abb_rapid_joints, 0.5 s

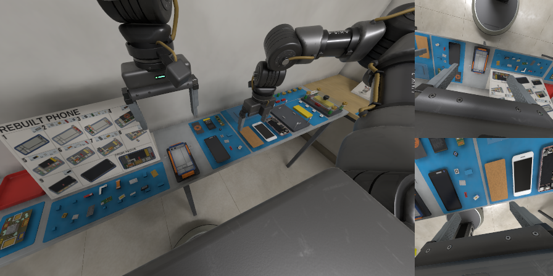R joints 122 55 -117 123 -80 14 -27, 432 -373 157, 0 0 -100, 3 -100 0, 110. L joints 154 -7 -119 101 -35 55 -150, 384 -50 346, 0 0 -100, 0 100 0, 110. Torso joints 634. Base. Camera 121 -31 564, 59 -26 -77, -40 -92 0
T_ROB_R: MoveAbsJ [121.6,55.1,-116.9,123.0,-80.1,14.5,-26.7], vmax, fine, tool0;
T_ROB_R: g_MoveTo 110.0;
T_ROB_L: MoveAbsJ [154.0,-7.4,-118.6,101.0,-34.7,54.6,-149.6], vmax, fine, tool0;
T_ROB_L: g_MoveTo 110.0;
Set_torso [634.2];
Set_base [0.0,0.0,0.0];

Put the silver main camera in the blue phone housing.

T_ROB_R: MoveAbsJ [124.2,48.2,-125.6,118.7,-71.6,15.2,-48.0], vmax, fine, tool0;
T_ROB_R: g_MoveTo 55.8;
T_ROB_L: MoveAbsJ [152.9,-2.4,-117.3,105.3,-39.7,52.6,-131.9], vmax, fine, tool0;
T_ROB_L: g_MoveTo 57.3;
